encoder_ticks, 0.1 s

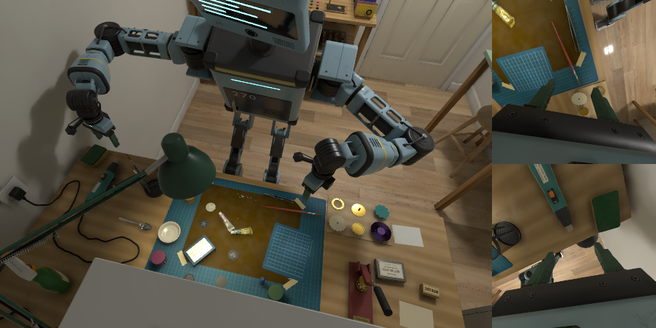R joints 103 91 -80 109 -91 87 28, 384 -521 908, -2 0 -100, -19 -98 0, 74. L joints 94 62 -63 129 -94 102 -56, 394 274 934, 0 0 -100, -86 50 0, 68. Torso joints 408. Base. Camera 901 153 1760, -55 -13 -83, -27 96 3
3215,3084,1134,3284,1015,3038,2372,74,3115,2748,1329,3511,976,3207,1411,68,408,0,0,2048

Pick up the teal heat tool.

3195,3096,1132,3220,1014,3010,2308,74,3115,2748,1329,3511,976,3207,1410,68,408,0,0,2048
